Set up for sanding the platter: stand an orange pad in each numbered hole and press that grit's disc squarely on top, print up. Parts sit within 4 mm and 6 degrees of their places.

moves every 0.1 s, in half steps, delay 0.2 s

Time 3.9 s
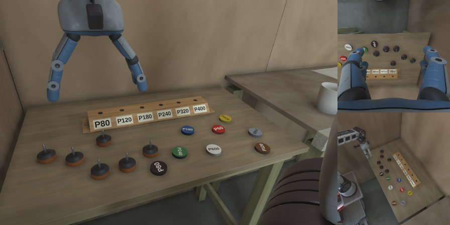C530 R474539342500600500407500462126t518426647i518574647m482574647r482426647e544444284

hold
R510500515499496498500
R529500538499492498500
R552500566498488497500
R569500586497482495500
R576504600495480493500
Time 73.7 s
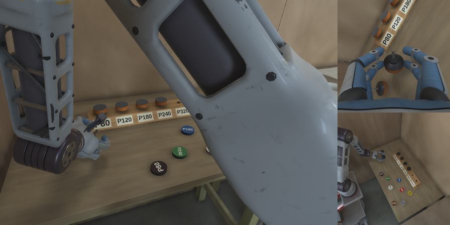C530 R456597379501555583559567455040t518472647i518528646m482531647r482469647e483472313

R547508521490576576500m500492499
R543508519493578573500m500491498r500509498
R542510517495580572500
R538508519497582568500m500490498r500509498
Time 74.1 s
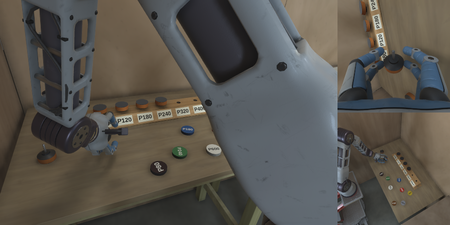C530 R466598383512565575489576436040t518472647i518528646m482531647r482469647e489469317

R535506522500586566500r500510498
R532506521504588564500m500489498
R531508522506588560500r500511498
R529510526507590559500m500488498
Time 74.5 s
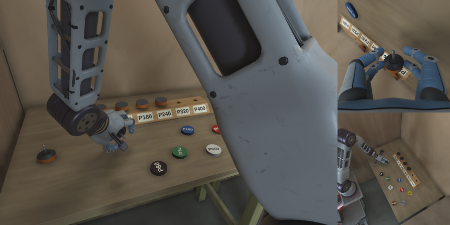C530 R474600387521573565424554464040t518472647i518528646m482531647r482469647e493468321

R528512529509592555500r500512497
R528516532511594551500m500487497
R526526533515590546500r500513497
R525536531515582538500
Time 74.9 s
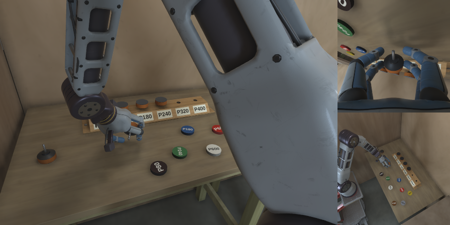C530 R480603392530579553405520525040t518472647i518528646m482530647r482470647e495470328

R517536520509552523500m500486497r500513497
R507530510503522510500r500514497
R500518500m500486496
R500508500m500485496r500515497
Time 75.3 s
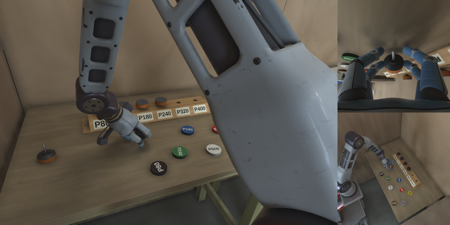C530 R483609397535582545421500561040t518472647i518528646m482530647r482470647e494475335

hold
Rm500485496
Rr500516497
Rm500484496r500517496
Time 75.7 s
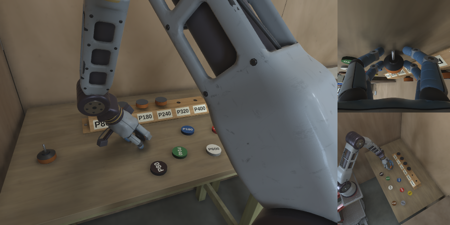C530 R483610397535582545421500561040t518472647i518528646m482530647r482469647e494475335

Rt501498499i500503500m500486496r500515496
R500504500t501494500i500507501m500490497r500512497
R500506500t501489499i500512500m500494497r500507497
Rt500484500i500517501m500499498r500502498
Rt500484499i500519500m500501498r500499498
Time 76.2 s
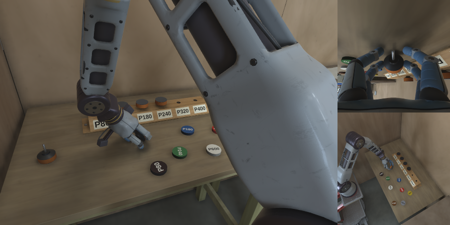C530 R483610397535582545421500561045t519469646i518530646m482531646r482470647e494475335

Rt500488500i500518500m500503499r500498499
Ri500516500m500504500r500496500
R500502500t500503501m500505501r500495501
Rt500506501i500508501m500507502r500493501
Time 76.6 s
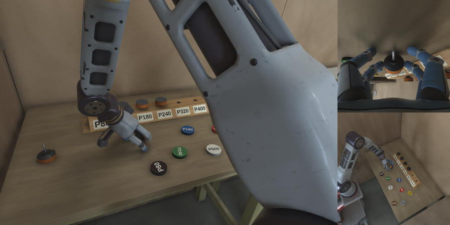C530 R483610397535582545421500561073t519453646i518542645m482533645r482468645e494475335

R502500503492500506500t500504501i500496501m500501501r500498501
R506500508482500513500t500507500i500485500m500494500r500506500
R510500510472500520500t500509499i500479499m500487498r500512498
R510500510467498523500t500508499m500490498
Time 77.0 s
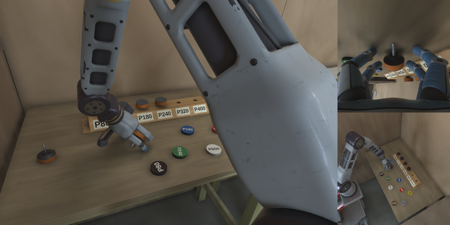C530 R484610397531586540421500562072t519457647i518545646m482536646r482464646e497474336

R509498513469498525500t500498501i500503501m500509501r500491501
R508498514470500524500t500495501i500509501
R508500511470500524500
R507502510469500525500
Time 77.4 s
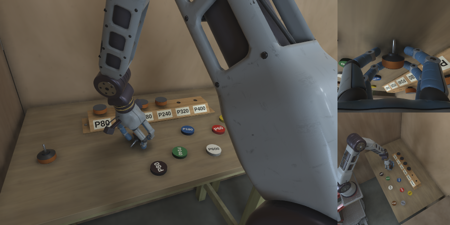C530 R485610399518595523421500561057t519462647i518535646m482533646r482467646e506472340

R507500510467500526500
R506502513465500527500
R508502511465498527500
R505502511465498527500
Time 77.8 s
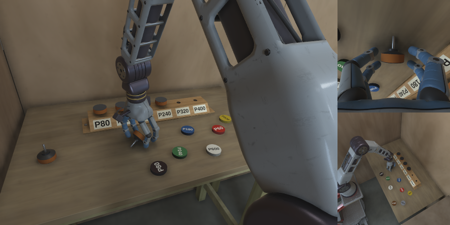C530 R486611400502600502421500562066t519459647i518540647m482541647r482460647e514474347

R504500509471498525500
R503500508478500521500
R502500503486500512500
R502502503493500505500
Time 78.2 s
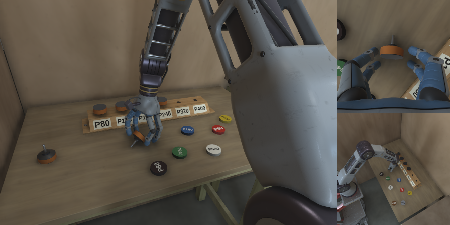C530 R487611402483596479421500561066t519459647i518540647m482541647r482459647e519479355

hold
hold
hold
R508498497500510500500t500502500i500498500m500498500r500502500
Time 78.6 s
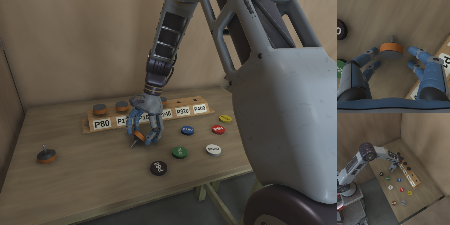C530 R487611402481595476421500561066t519459647i518540647m482541647r482459647e520480357

R513496498500518500500t500505500i500495500m500495500r500505500
R512498499500516500500t500509500i500491500m500491500r500509500
Rt500510500i500489500m500489500r500511500
Rt500503499i500496499m500495499r500505499
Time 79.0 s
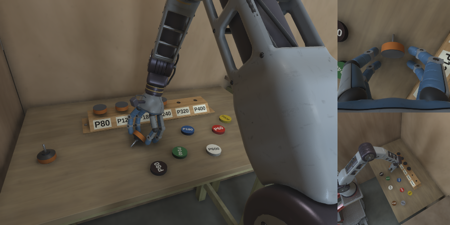C530 R489610402479595478426500567060t519462647i518538647m482538647r482462647e522479356

Rt500509498i500487497m500487497r500513497
Rt500516496i500478494m500479494r500521494
R500496500t500520495i500473492m500475492r500525492
R500478500t500518495i500475493m500484495r500516495
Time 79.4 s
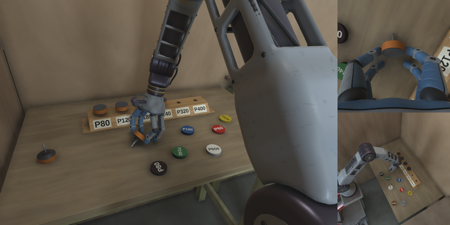C530 R489611402479595478427500568045t519469646i518530646m482526645r482474645e522479356

R502454503502500499500t500517496i500477494m500495499r500505499
R512424521509498496500t500513497i500483496m500506503r500494503
R523406540517494490500t500510498i500487497m500510504r500490504
R537412562528492485500t500507498i500489498m500512504r500488504
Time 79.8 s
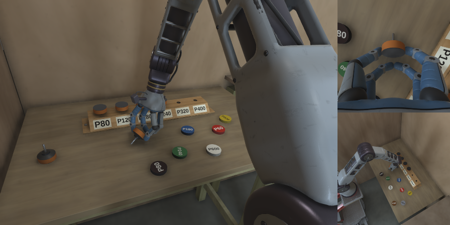C530 R490602404480596480426499568044t519470646i518530646m482509641r482491641e523474352

R544432579537492479500t500506499i500492499m500510503r500490503
R551454589540490477500t500505499i500493499m500508502r500492502
R550470592542490473500t500504499i500494499m500506501r500494501
R550486592541490471500
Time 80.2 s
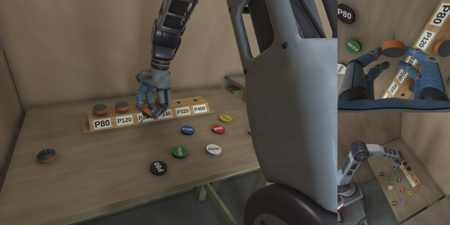C530 R498588417491600498423494563045t519470647i518531646m482520645r482480645e526468345

R550492592541490471500t500507499i500490499m500499500r500501500
R551496589541490471500t500510498i500486497m500494499r500506499
R550496587540490469500t500512498i500484497m500491498r500509498
R545500584538490471500t500510498i500485497m500494499r500506499
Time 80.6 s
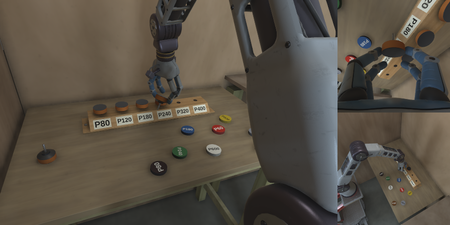C530 R509585436509596526417493555045t519470647i518531647m482524645r482477645e526469346

R544504579534492471500t500508498i500488497m500500501r500501500
R541510571532494472500t500506499i500490498m500505501r500495501
R535516563527494476500t500505499i500492498m500506501r500493501
R521520539518496484500t500504499i500494499m500506501r500493501
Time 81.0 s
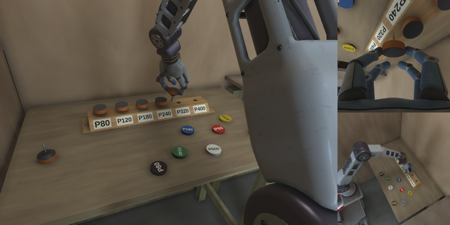C530 R518584453525584549413497549045t519470647i518531647m482518645r482483644e525474352

R509522516t500504499m500505501r500495501
R501516502i500495499
R500510500t500506499i500491498m500499500r500501500
Rt500508498i500489498m500495499r500505499
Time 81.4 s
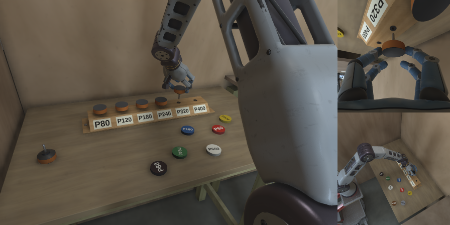C530 R522588460530576558411500546046t519469647i518531647m482525646r482475645e524478355

Rt500509498i500488497m500494498r500506499
Rt500508498m500496499r500504499
Rt500507499i500490498m500499500r500501500
Rt500506499i500492499m500503501r500497501
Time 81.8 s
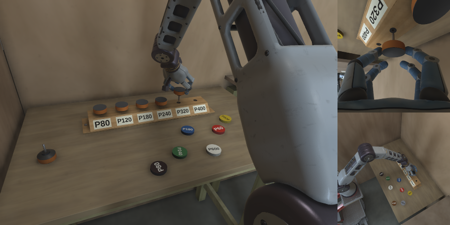C530 R522589460531576558411500546045t519470647i518531647m482521645r482480645e524478356

Rt500505499i500493499m500504501r500496501
R500502500t500504499i500495499m500505501r500495501
R500502500498500501500t500503499m500504501r500496501
R501504502495500503500t500504499i500494499
R501508502t500506499i500491498m500498499r500502499
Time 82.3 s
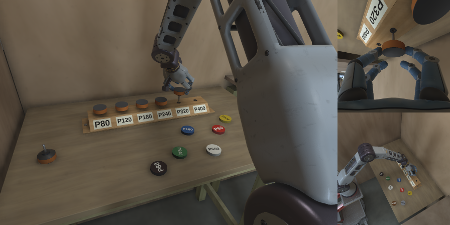C530 R522589460530576558411500546046t519469647i518531647m482525646r482476646e524478356

R501512502t500509498i500488497m500494498r500506498
R500512500i500487497m500493498r500507498
R500510500m500496499r500504499
R499510498i500489498m500499500r500501500
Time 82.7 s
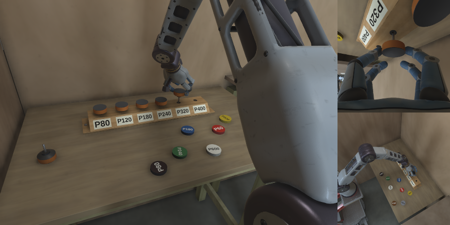C530 R522591460529577556411500547045t519470647i518531647m482520644r482480644e524479357

R500510500t500507499i500490499m500502501r500498501
Rt500505499i500492499m500504501r500496501
Ri500493499m500505501r500496501
Rt500504500i500494499r500496501
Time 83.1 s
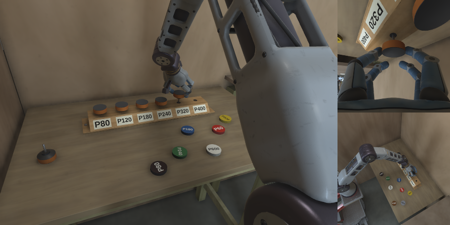C530 R522593460529577556411500546045t519470647i518531647m482521645r482479645e524480358

Rm500503501r500497501
Rt500505499i500492498m500500501r500499500
Rm500499500
R500502500i500494499m500500499
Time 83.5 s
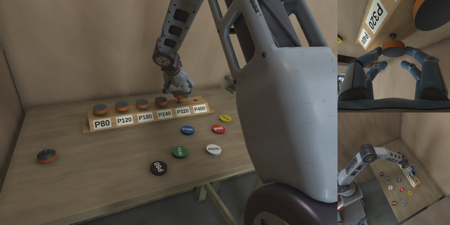C530 R522593460529577556411500547045t519469647i518531647m482524646r482476646e524480357

R499508498t500504499m500501500r500499500
R499516498t500505499i500493499m500501500r500500501
R500520500t500506499i500491498m500499500r500502500
R500520500i500490498m500497499r500503499
R500518500
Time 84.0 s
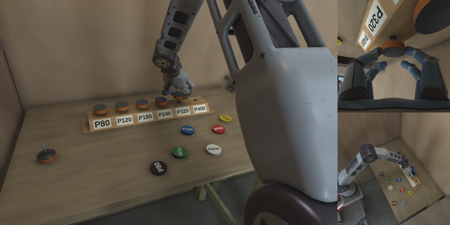C530 R522596460529577556411500546045t519470647i518531647m482524646r482476646e523481359

R500514500i500491499m500499500r500501500
Ri500492499m500501501r500499501
R500502500t500505499i500493499r500498501
Rm500502500r500498500
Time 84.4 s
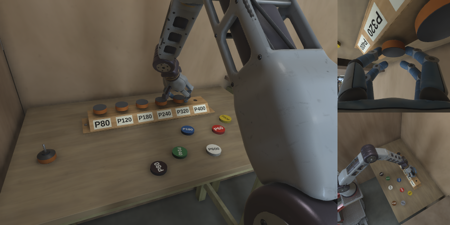C530 R522598460529577556411500546045t519470647i518531647m482523646r482477646e523482360

Rt500504499i500494499m500502500r500498500
Rt500503499i500495499m500503500r500497500
Rt500504499m500501500r500499500
Rm500499500r500501500
R500502500t500501500i500498500m500499500r500501500
Rt500499500i500501500
Rm500501500r500499500
Rt500499500i500501500m500502500r500498500
Rt500499500i500501500
R500498500t500497500i500503500m500504500r500496500
R500496500t500494500i500506500m500509501r500491501
